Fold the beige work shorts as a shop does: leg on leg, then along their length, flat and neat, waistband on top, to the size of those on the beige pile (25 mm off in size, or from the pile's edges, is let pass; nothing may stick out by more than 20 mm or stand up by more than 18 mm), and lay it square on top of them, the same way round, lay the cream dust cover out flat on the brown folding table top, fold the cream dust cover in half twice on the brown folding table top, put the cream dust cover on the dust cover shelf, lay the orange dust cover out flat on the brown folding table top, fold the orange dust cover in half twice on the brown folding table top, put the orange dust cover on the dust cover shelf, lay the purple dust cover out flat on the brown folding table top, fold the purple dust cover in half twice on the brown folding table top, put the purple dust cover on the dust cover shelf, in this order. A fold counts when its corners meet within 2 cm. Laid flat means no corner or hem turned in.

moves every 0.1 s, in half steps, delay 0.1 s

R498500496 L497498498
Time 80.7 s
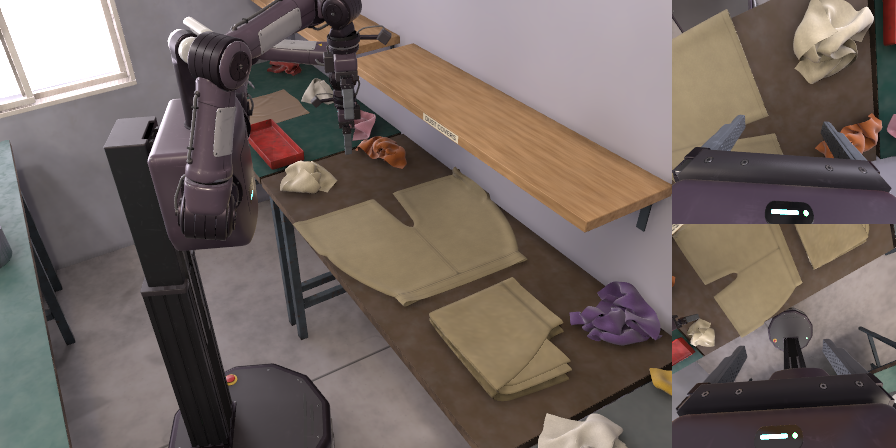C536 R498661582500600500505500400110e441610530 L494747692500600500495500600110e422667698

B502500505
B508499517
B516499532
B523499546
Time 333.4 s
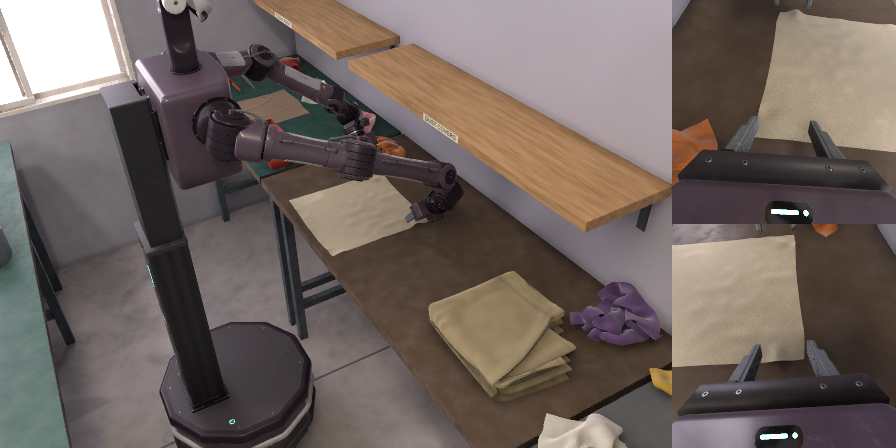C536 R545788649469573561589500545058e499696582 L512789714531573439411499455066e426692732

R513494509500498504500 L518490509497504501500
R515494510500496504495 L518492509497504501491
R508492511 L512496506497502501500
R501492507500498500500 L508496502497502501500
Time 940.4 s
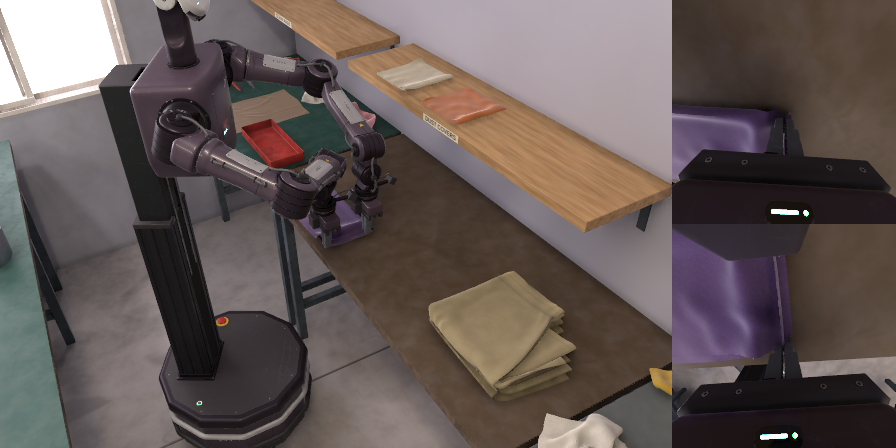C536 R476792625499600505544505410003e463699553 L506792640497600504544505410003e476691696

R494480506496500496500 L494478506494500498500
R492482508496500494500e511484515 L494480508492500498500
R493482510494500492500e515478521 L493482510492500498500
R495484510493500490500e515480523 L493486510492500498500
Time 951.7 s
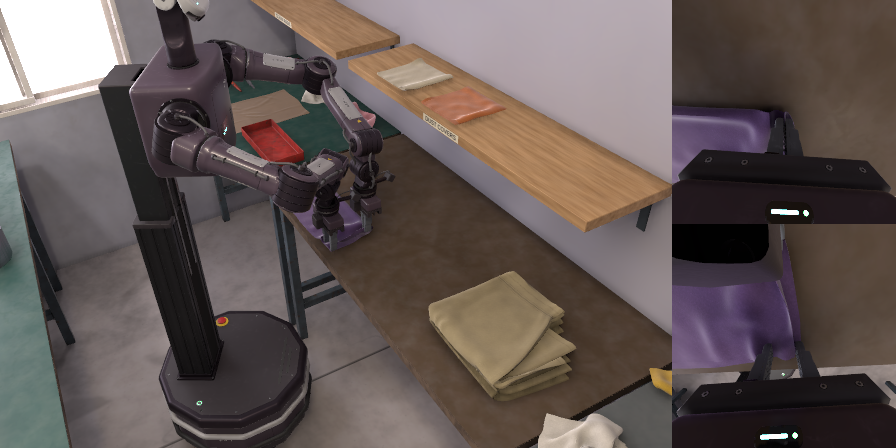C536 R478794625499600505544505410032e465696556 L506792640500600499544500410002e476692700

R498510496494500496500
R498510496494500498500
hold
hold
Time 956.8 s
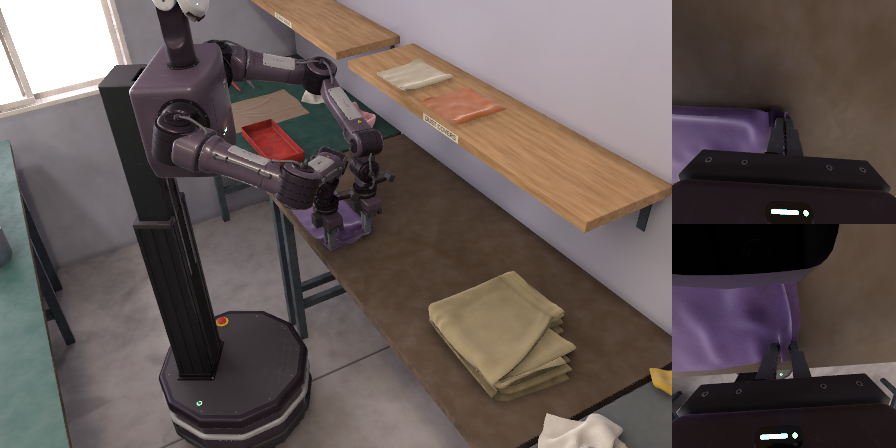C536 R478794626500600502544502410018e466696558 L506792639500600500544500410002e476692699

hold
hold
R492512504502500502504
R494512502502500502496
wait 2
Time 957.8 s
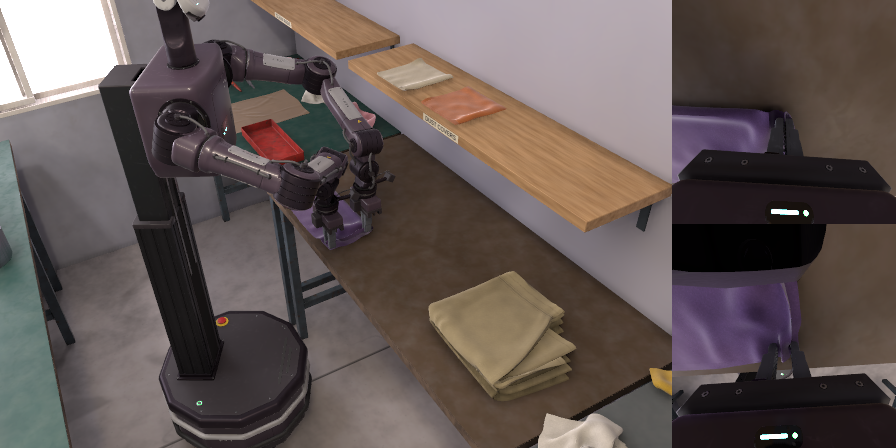C536 R478794626499600504544504410018e465696557 L506792639500600499544500410002e476692700

R500506492
R501506490
hold
R499506490
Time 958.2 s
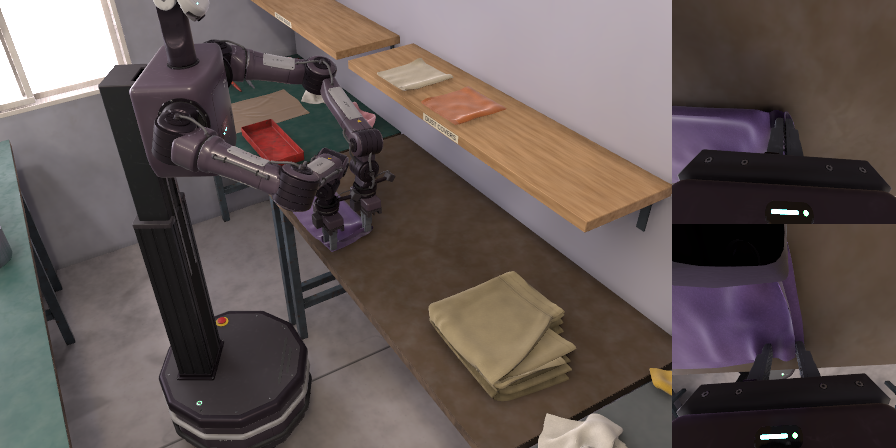C536 R478794626499600505544505411037e465696556 L506792640500600499544500410002e476692700

R499504490498502498500
R498500492496502496500
R496494496497500490500
R498488498499500484500
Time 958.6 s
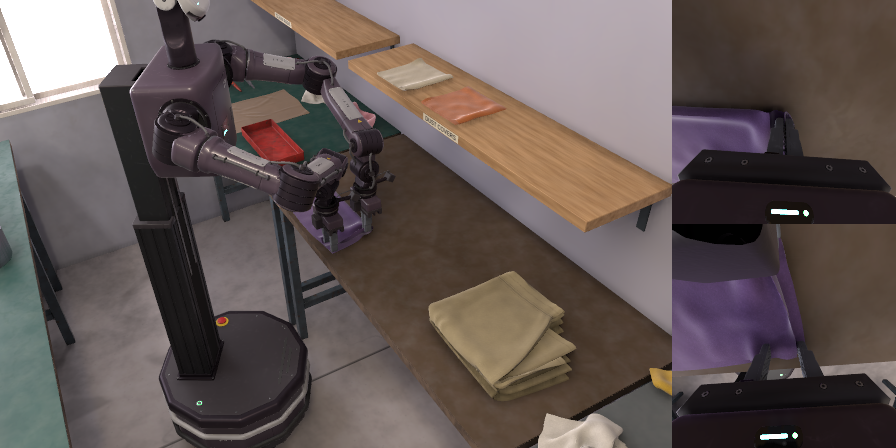C536 R478794624503600503544502410038e465696555 L506792639499600499544500410002e476692700

R498486498505500482500
R496490500509500479500
R496494500511500477500
R496494500511500479500e488494471
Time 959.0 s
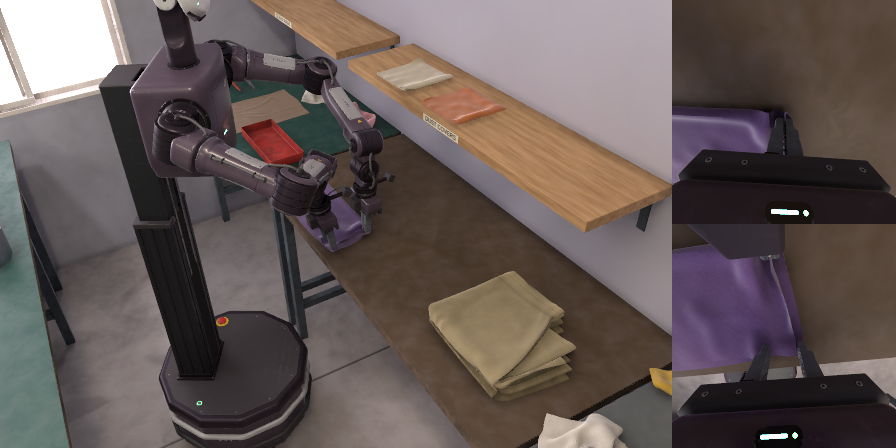C536 R478791624518598509544500410038e463695549 L506792639500600499544500410002e476692700

R496496498507500486500
R498498500503500490500
hold
R498498500
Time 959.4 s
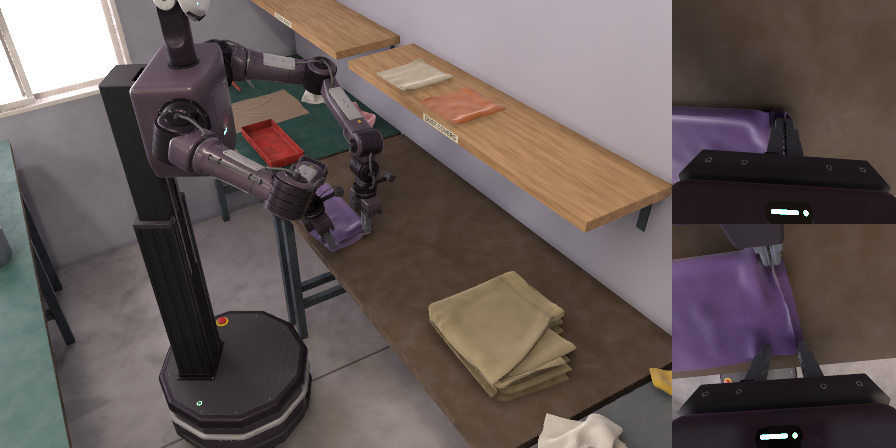C536 R478791624526596512544500410038e462695546 L506792639500600499544500410002e476692700

R498498500502500500500
hold
hold
R498500498500494500500
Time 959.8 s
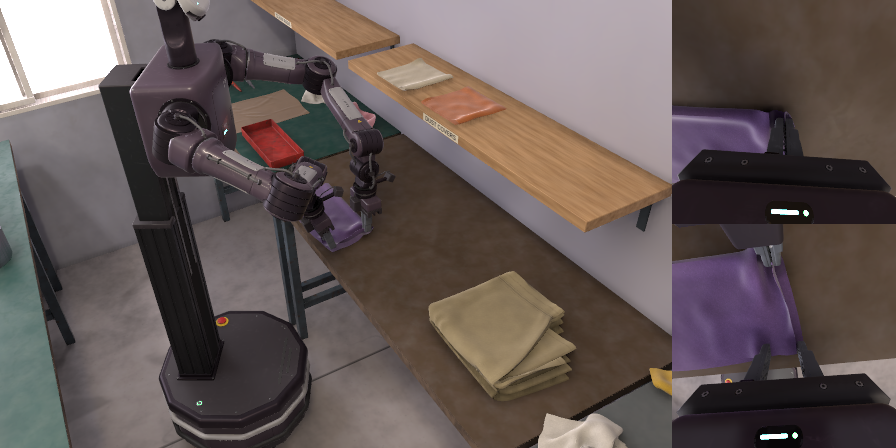C536 R478791624526596513544500410038e461695545 L506792639500600499544500410002e476692700

R500502496500488500500
R500502494500482500500
R500504494500480500500
R500506494500486500500
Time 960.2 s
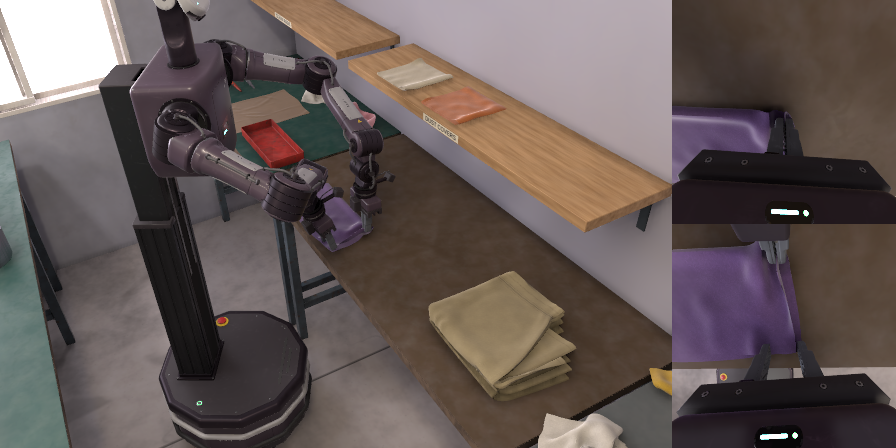C536 R478792623524596516554500416038e460693543 L506792639500600499544500410002e476692700

R498510496500492500500
R498510500
R498510502
R498506502
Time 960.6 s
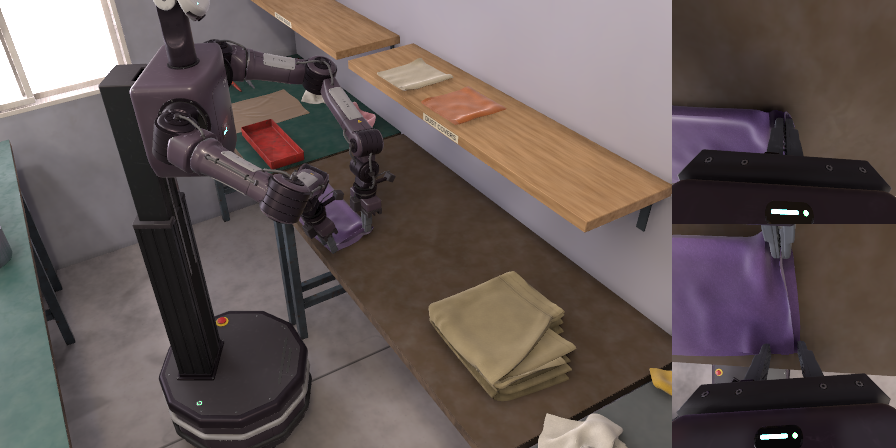C536 R478794622524596517557500418038e460694542 L506792639500600499544500410002e476692700

R498506502
hold
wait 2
R498506502502500500495
hold
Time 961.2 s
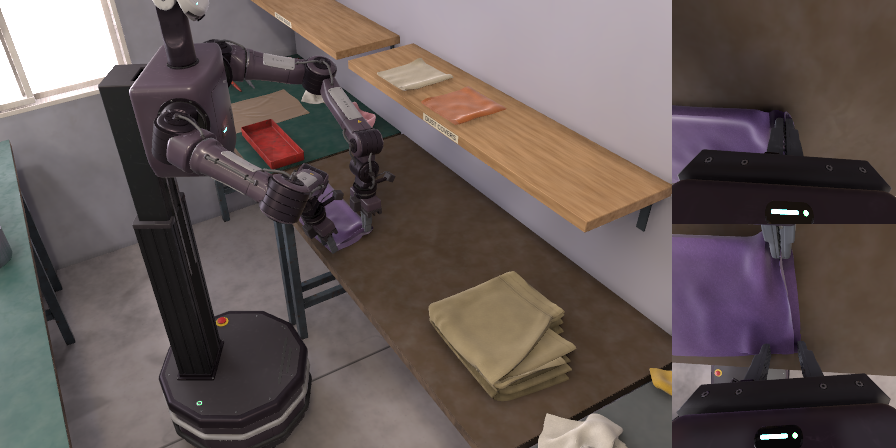C536 R478794622524596517557500418038e460694542 L506792639500600499544500410002e476692699

hold
R498506502500500502500
hold
hold
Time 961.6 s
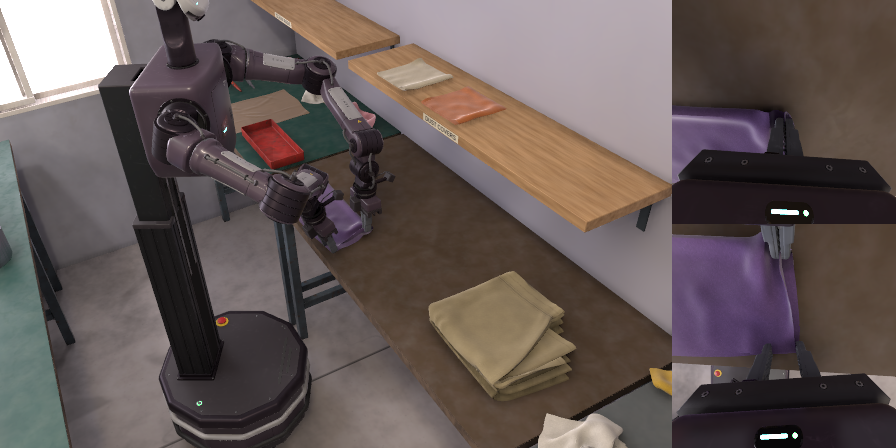C536 R478794622524596517557500418034e460694542 L506792639500600499544500410002e476692699

R496506504502500500495
hold
R494506506500500502496
R492506508
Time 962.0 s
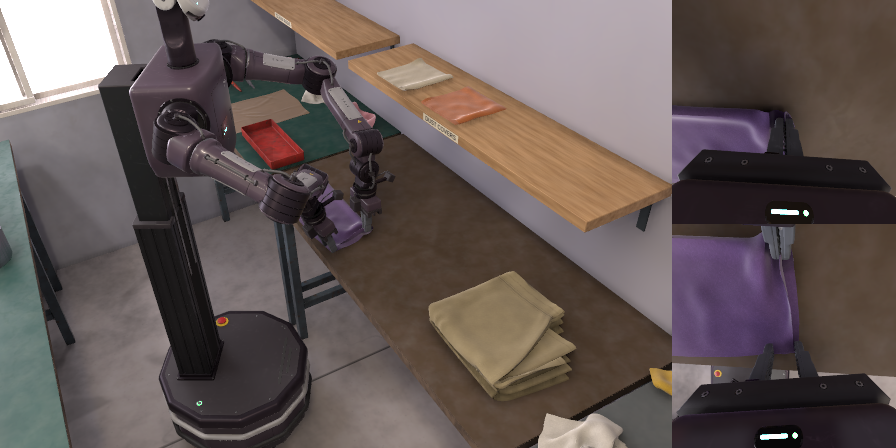C536 R478794623524596517558500418026e460694543 L506792639500600500544500410002e476692699

R492506508502500502495
R490506509
R492506506
R490506509
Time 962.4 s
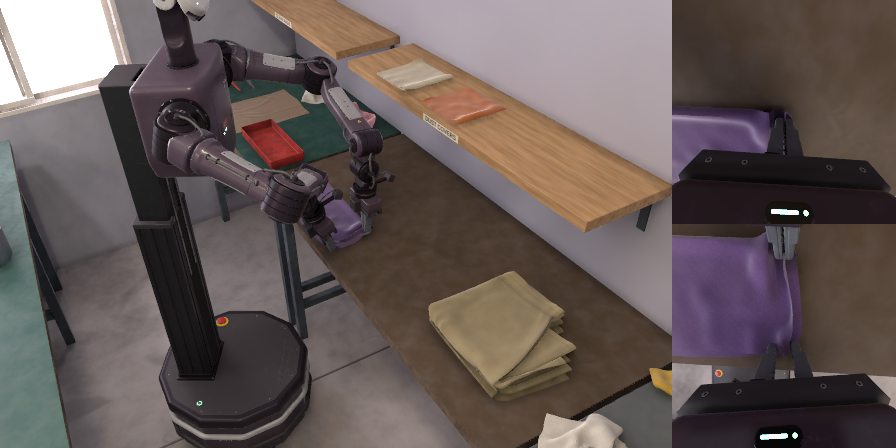C536 R478794624524596517557500418021e460695543 L506792639500600499544500410002e476692699

hold
hold
R492506504500500502504
hold
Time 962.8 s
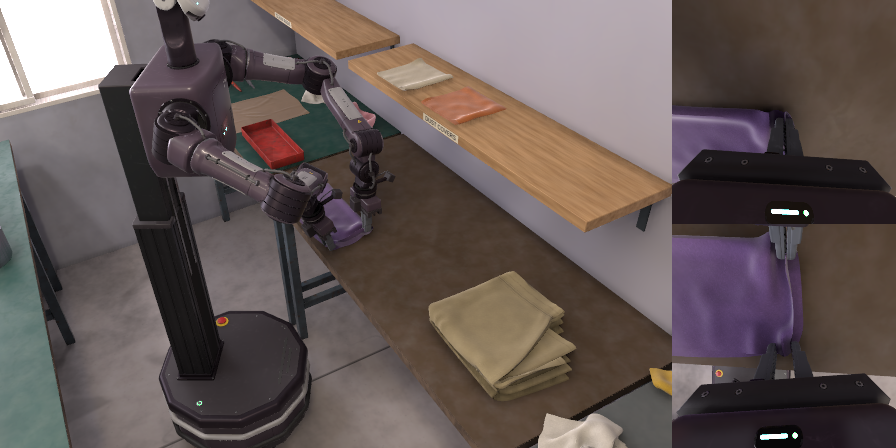C536 R477794624524596517557500418021e460695544 L506792639500600499544500410002e476692700

hold
hold
R494506502502500502503
R496506500500500502496
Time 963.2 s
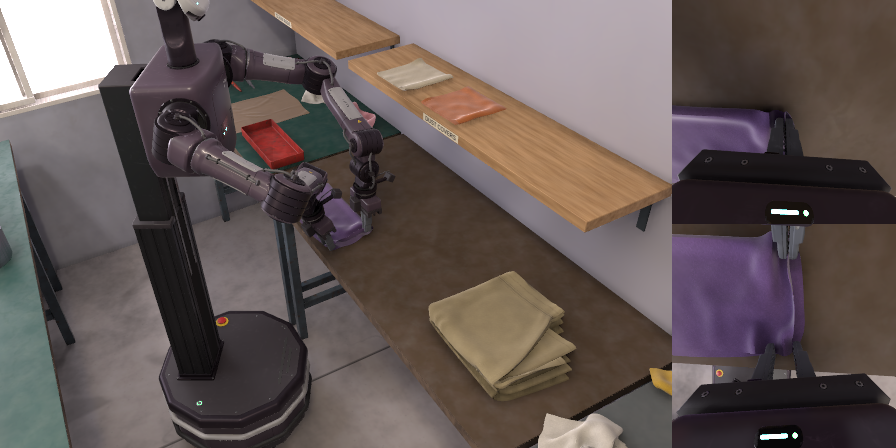C536 R477794624524596517557500418025e460695544 L506792639500600499544500410002e476692700

hold
hold
R496506500502500500492
hold
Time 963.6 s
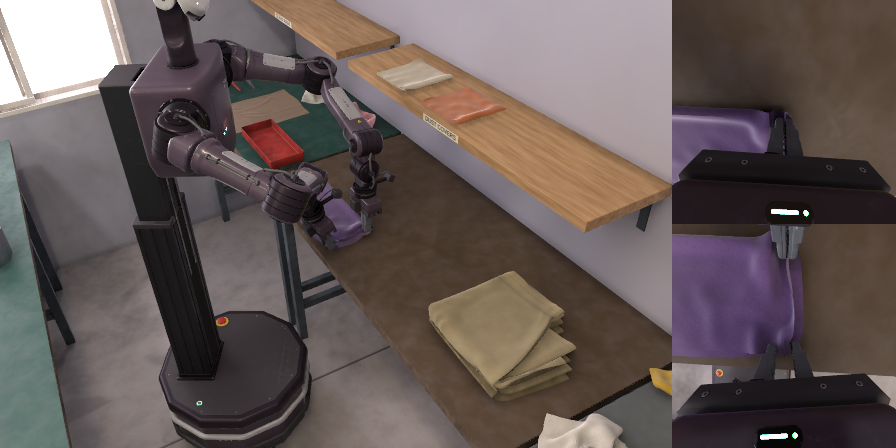C536 R477794624524596517557500418016e460695544 L506792639500600499544500410002e476692700

R494506502500500502496
R492506504
R492506504500500502496
R490506507
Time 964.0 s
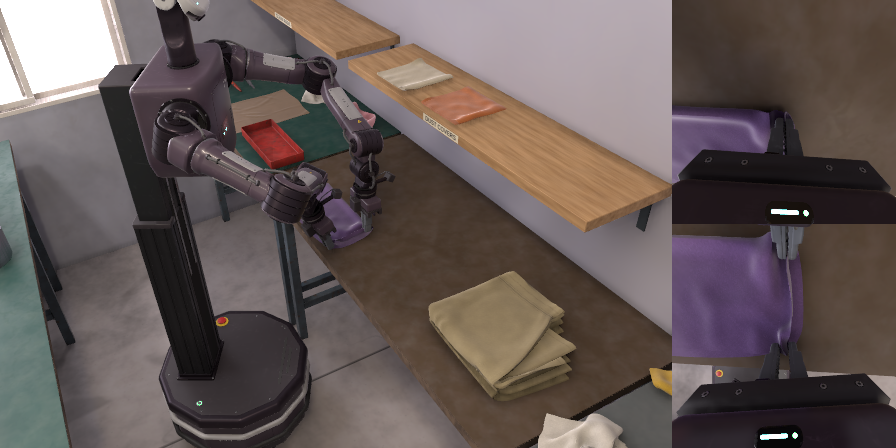C536 R477794624524596517557500418008e460695544 L506792639500600499544500410002e476692699

R490506507500500502497
R490506507
R490504507
R490504509
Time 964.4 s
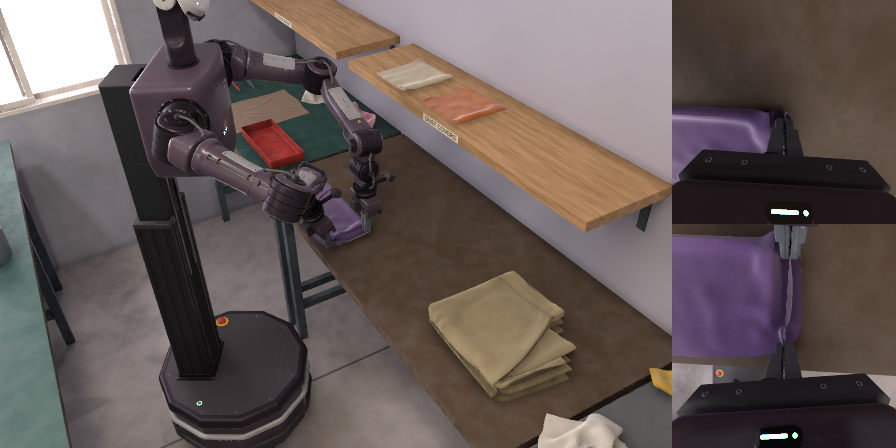C536 R477794625524596516557500418002e461695545 L506792639500600499544500410002e476692700

R490504507
R492502504
R492500504
hold
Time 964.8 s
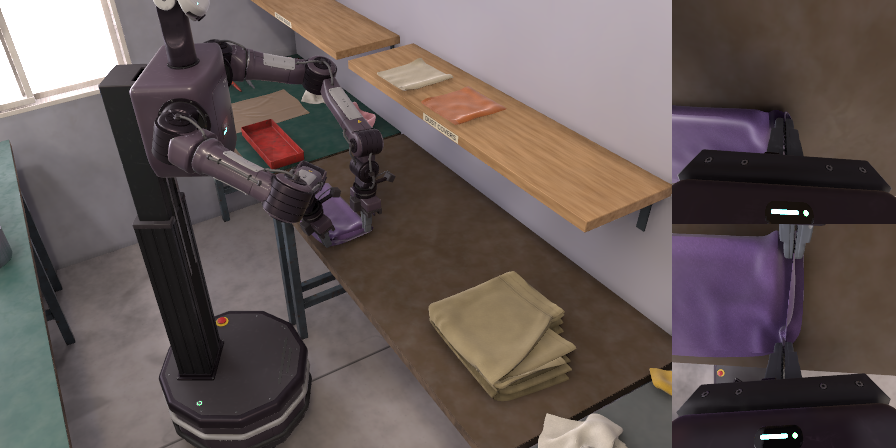C536 R476794626524596517557500418002e461696546 L506792639499600499544500410002e476692700

hold
R496496502 L498496502
R496490502 L496490504
R496484504e506488502 L496486506
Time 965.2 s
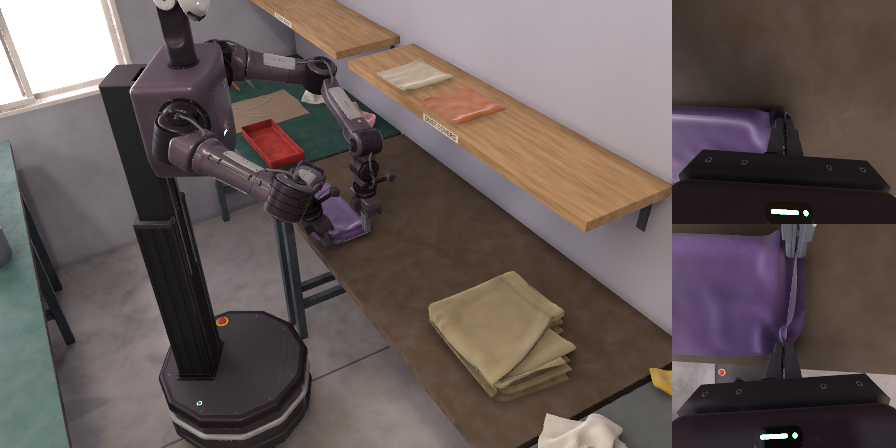C536 R476793627523596517557500418002e461696546 L506791640499600499544500410002e476691700

R496480506 L494482508
R494480508500502498500 L495482510
R492480508498504498500 L497484510498500500500
R493480510496504498500 L495484510496500500500
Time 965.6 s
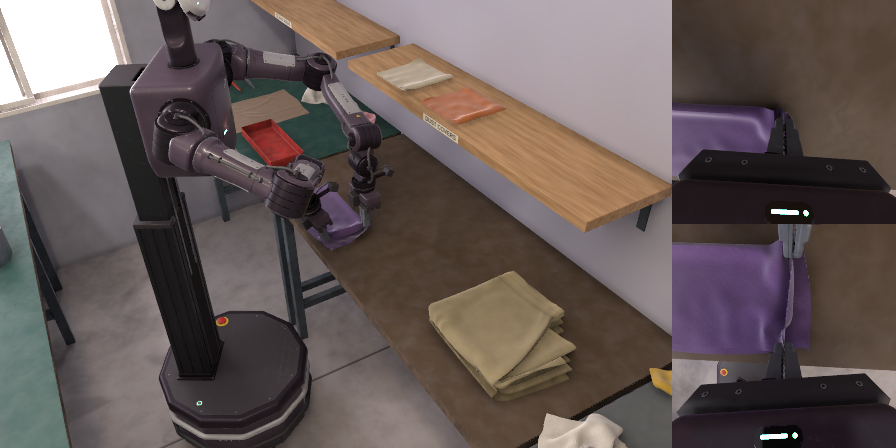C536 R475789628524596516556500417002e462694547 L505788642499600499544499410002e475690703

R493482510496506498500 L493486512494500500500
R492488508496506498500 L495490510
R492492506 L496494508498500502500
R496496502
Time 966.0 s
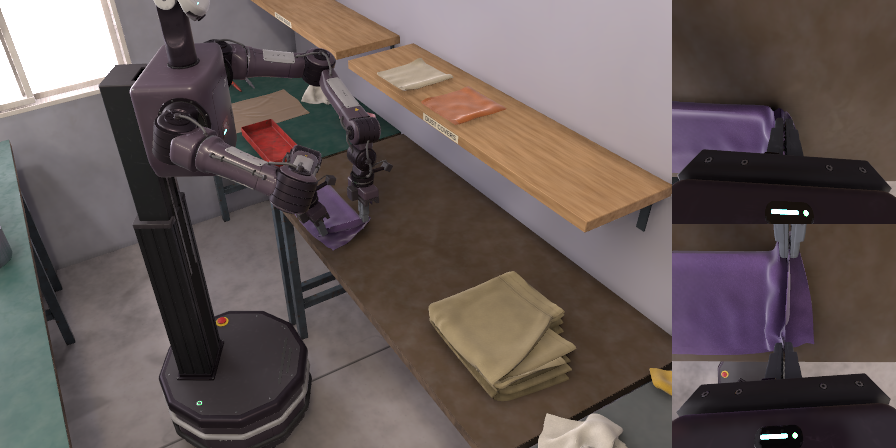C536 R474786630526596513553497415002e464694551 L504786644499600496544497410002e475689708

hold
hold
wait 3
R496498498
hold
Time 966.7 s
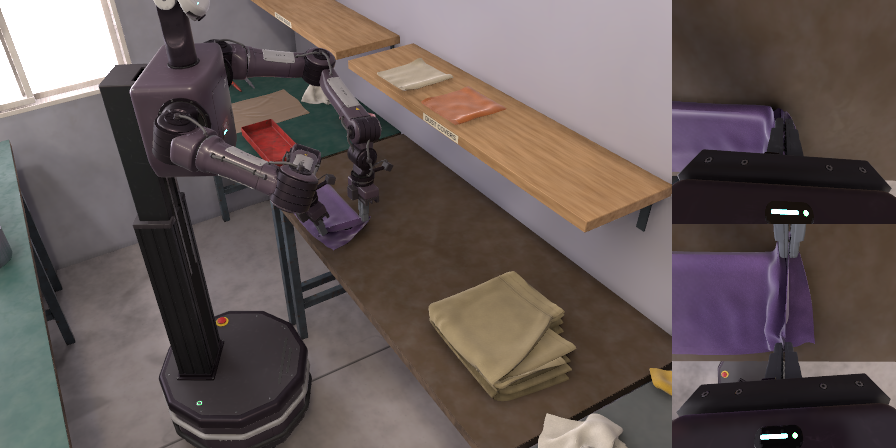C536 R474786630526596513553497415002e464694551 L504786644498600496544497410002e475689708

hold
hold
R494494504498502500500 L496494504498500498500
R492486508498502498500 L493486510496500498500
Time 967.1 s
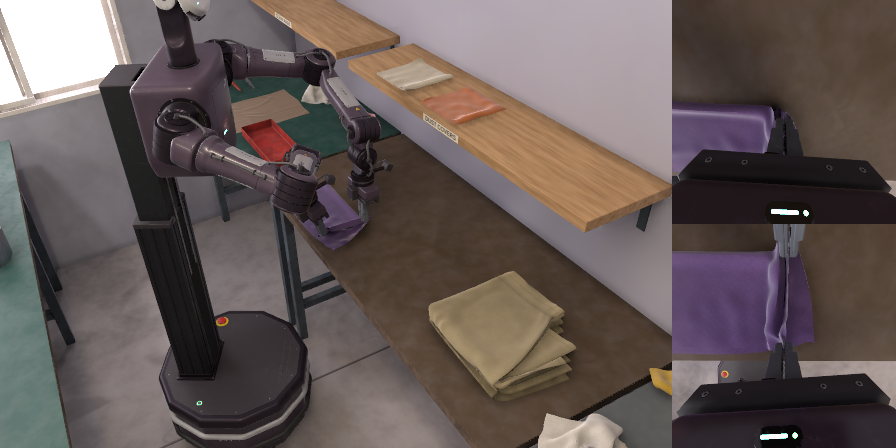C536 R473785630526596512553496415002e464694552 L504785644499600495544496410002e475689709

R489480515496502498500 L491480517494500498500
R487476517496504498500 L489476519494500498500
R489474519496504498500 L489472521494500498500
R489474517494502500500e514488537 L491472521494502498500
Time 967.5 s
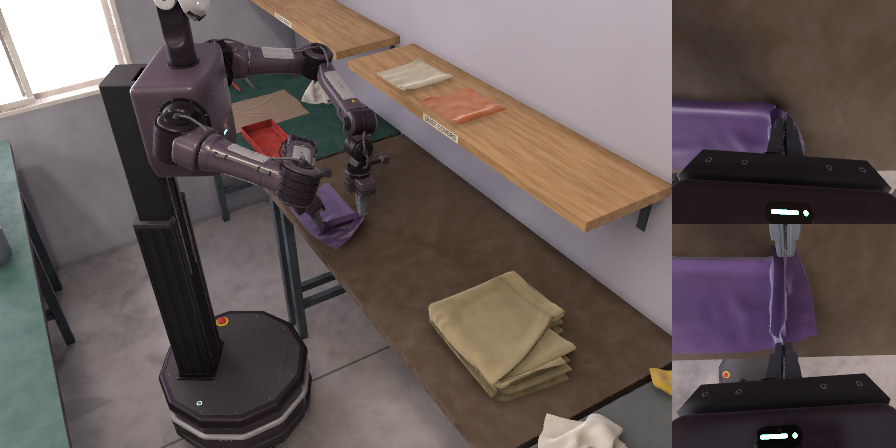C536 R471780634527596509551493414002e467693558 L502781648500600491544492411002e472687717

R491480513496502500500e512482535 L493480514
R494488506498502500500e509480522 L494488508498500500500
R496494500 L496492502
hold
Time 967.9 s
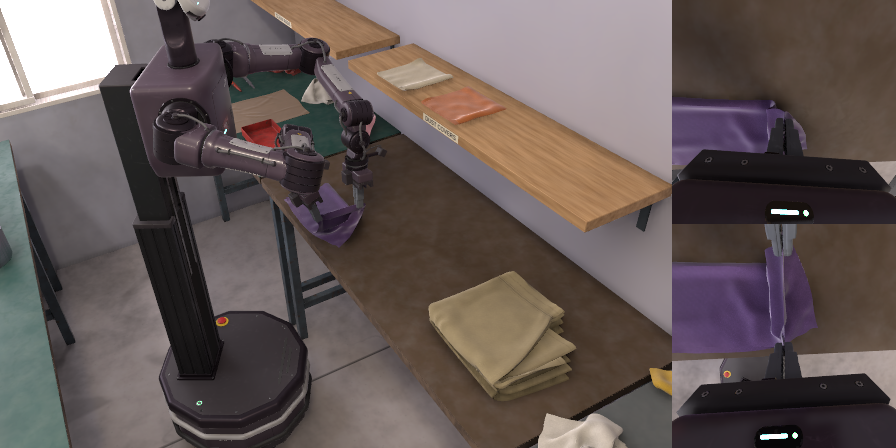C536 R470777636527596507550492414002e469689563 L501778650500599489543490410002e471685721

hold
hold
hold
hold
B498504500
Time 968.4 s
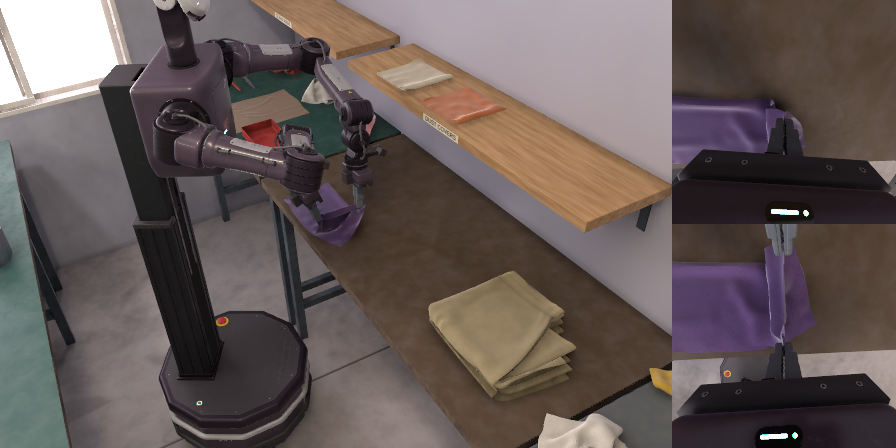C536 R470777636527596507550492414002e469689563 L501778650500599489543490410002e471685721

B493514500
B486526500
B479537500
B475546501
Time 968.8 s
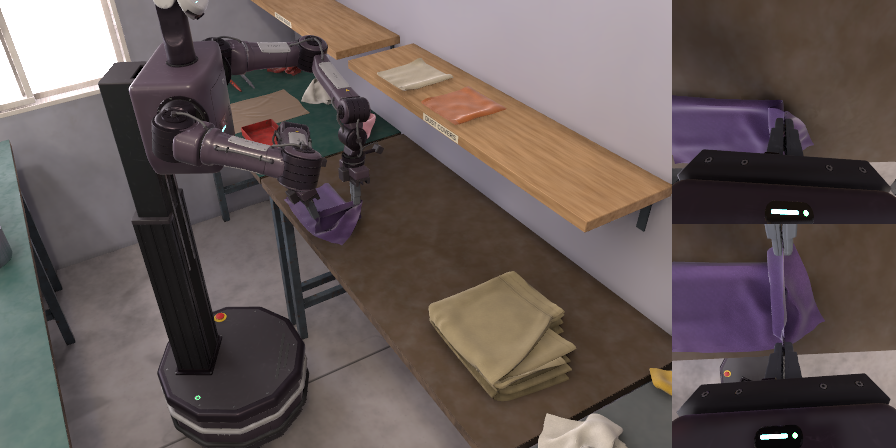C536 R466778645527596507550492414002e464690574 L496778660500599489543490410002e466685732

B472551501
B473550500
B475546500
B479538500
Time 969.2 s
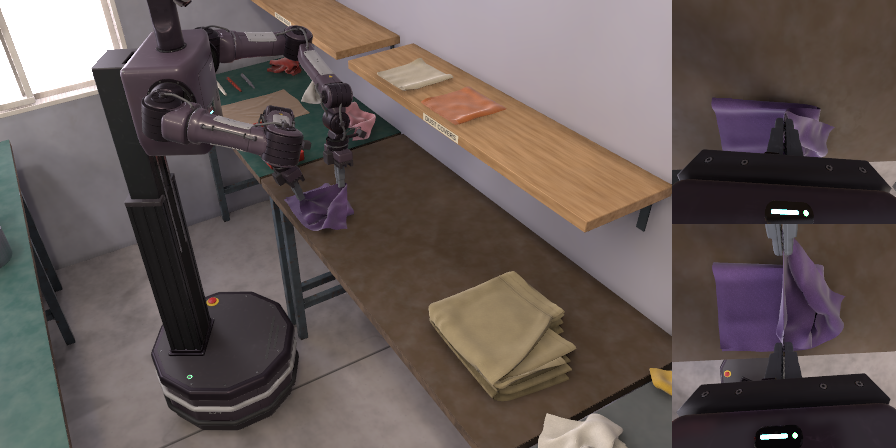C536 R454777670527596506550491414002e453690597 L485777684500599488543489411002e455685755

R500500492500500500500 L502500494 B485528500
B492515500
hold
hold
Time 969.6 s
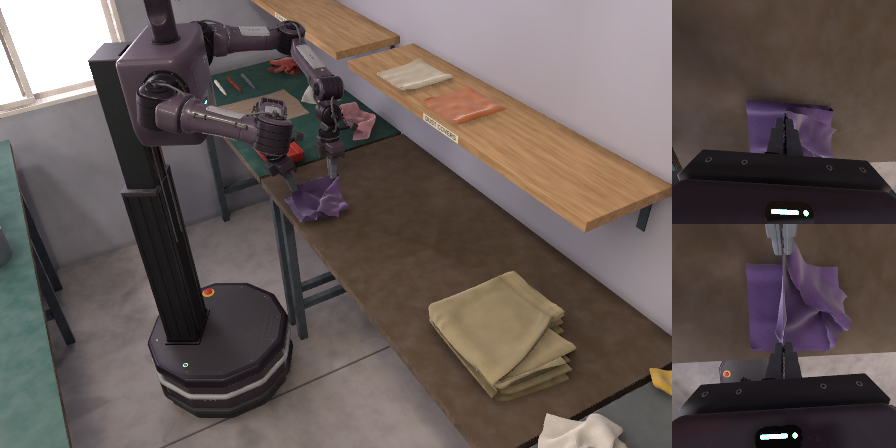C536 R450777678528596506550491414002e449689604 L481778693500599488543490411002e451686762

hold
hold
hold
hold
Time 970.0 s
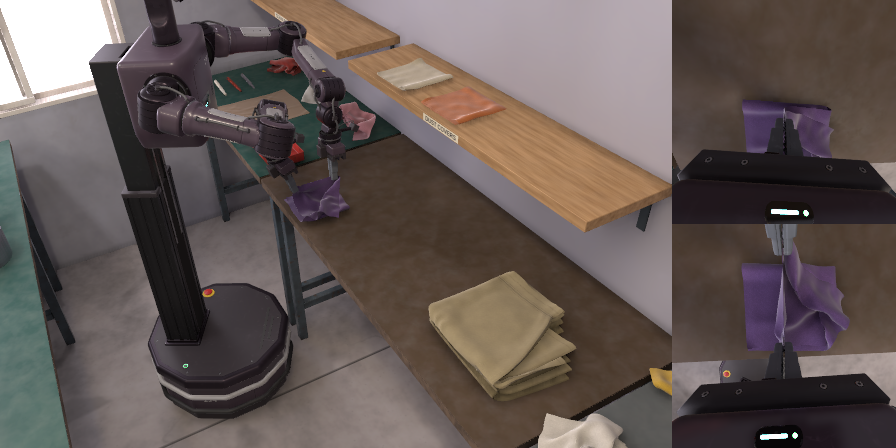C536 R451777677528596506550491414002e450689605 L481778692500599489543490410002e451685762

hold
hold
hold
R496504500498498498500e503494512 L496502500498500498500
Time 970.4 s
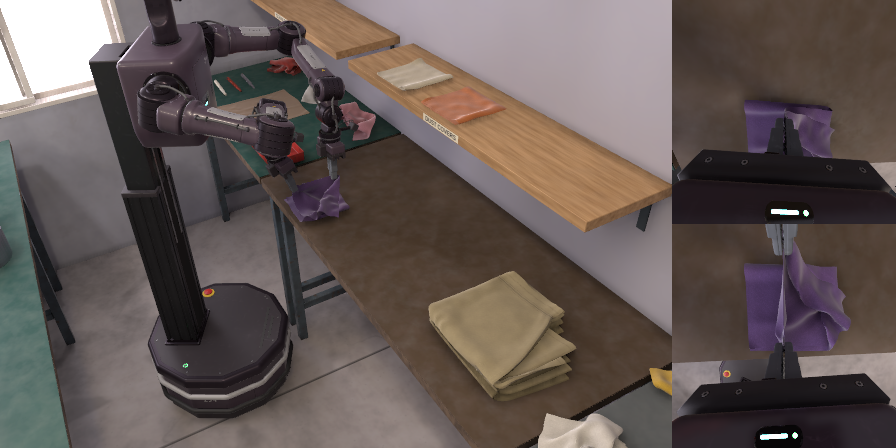C536 R451777677527596506550491414002e450689605 L481778692500599489543490410002e451685763

R494508502494496496500e505492526 L494508504494500496500
R492514506490496497500e508492538 L492514508490500495500
R490518507490496495500e507492548 L492518508488500493500
R488520507490496495500e505496548 L493520510488500493500
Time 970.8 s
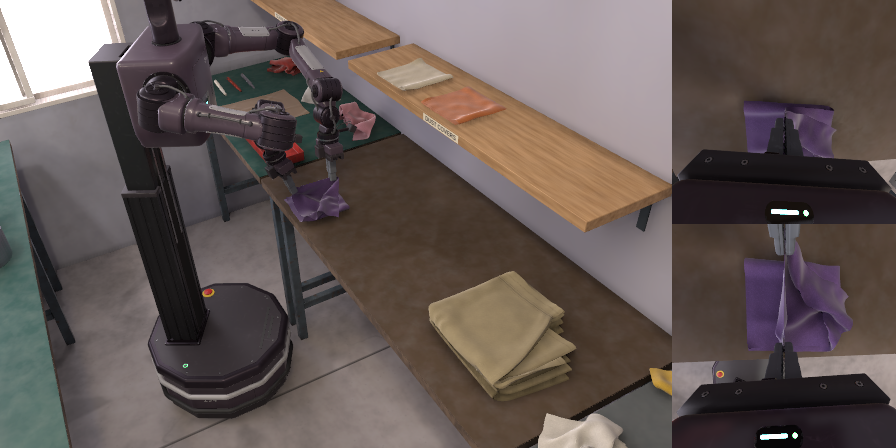C536 R450781678531595501552484416002e451688613 L480781693503598482543482411002e448687768

R488520507490496497500e502498546 L491520511490500495500
R488520507492498496500e500496546 L493518510490500495500
R488520507492500496500e498500546 L493520512492500494500
R488518509494500496500e494510540 L495518512494500496500
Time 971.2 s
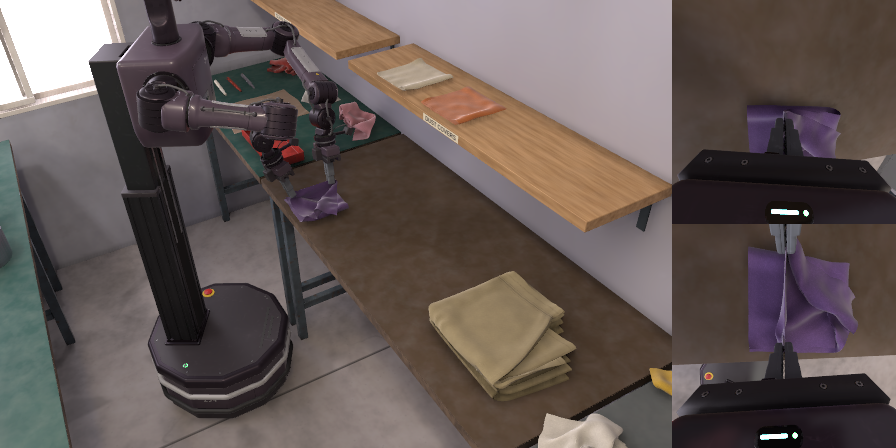C536 R448786680534594495553477419002e451687624 L479785696507597475542474413002e443690775

R488516509494500496500e496510532 L495518510494500496500
R490512505 L496512508
R490508503 L498506504
R492504500 L500502502
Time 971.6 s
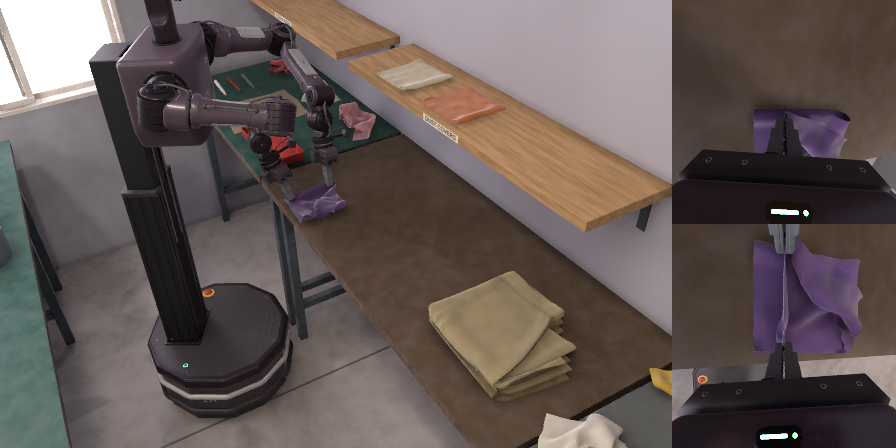C536 R447789682535593492553473419002e450689629 L478789698508596472542471414002e441691777

hold
hold
R494500500498500500500 L500498502498498498500
R492500502 L500500504
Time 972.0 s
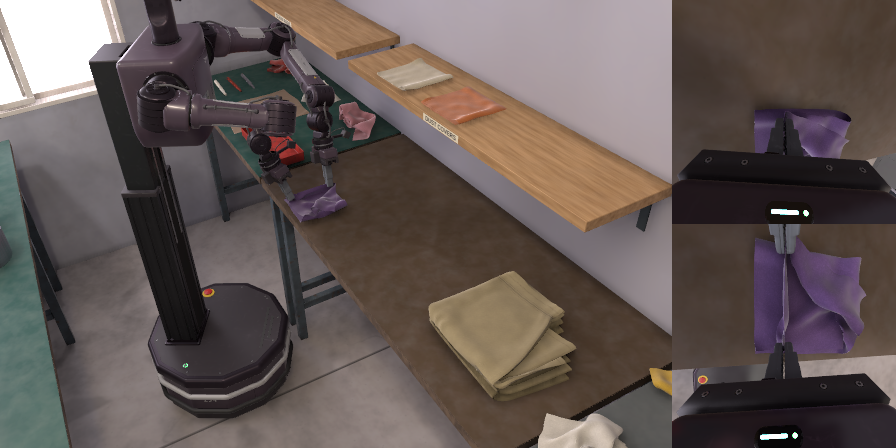C536 R447789682535593492553473419002e450690629 L477789698508596472542471414002e441691777

R490500505496498500500 L500500506498500498500
R490500507 L500500506
R490502507496498498500 L498500506
R488504507496498498500 L498502506
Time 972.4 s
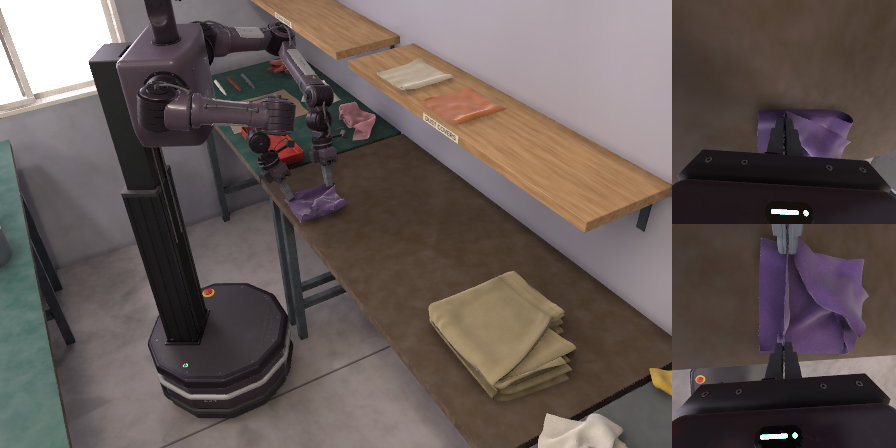C536 R446789684537592490553470421002e449690634 L477789699508595470542470414002e439691779

R488504507494500498500 L498502506500500498500
R490504505 L500502506
R490504505496500500500
R492504500498500500506 L502498502
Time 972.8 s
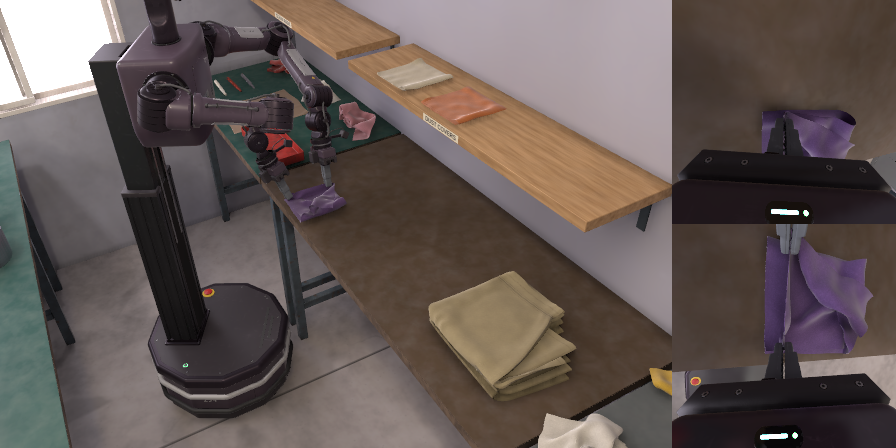C536 R445790686538591487553466422002e448692638 L476790700508595470541469414002e438692780

hold
hold
hold
hold
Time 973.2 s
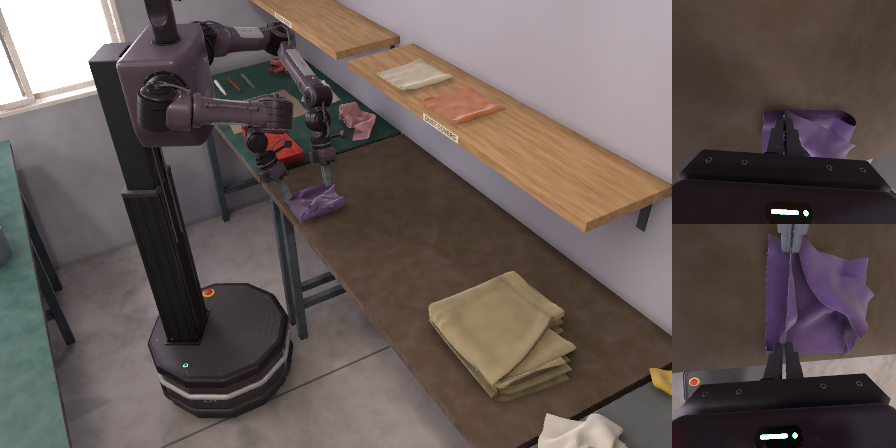C536 R444791686538591487553466422007e448692639 L477790701509595470542469414002e438692780

hold
R498498500500500500506
R496496502
R492496506500500500507
